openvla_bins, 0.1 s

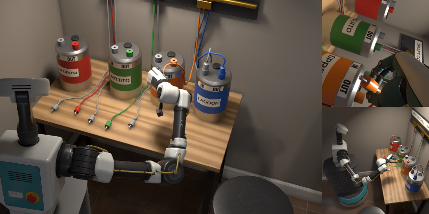R 6 -134 1924, 39 -30 87, -89 -37 27, 16, tips 15 30 124, 24 62 125, 7 60 125, -10 42 57, -22 41 51. Base. Camera 2242, 3 -72 -69

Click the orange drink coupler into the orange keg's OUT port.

131 115 128 142 134 125 3 128 128 128 128 128 128 128 128 128 128 128 128 128 128 128 128 128 128
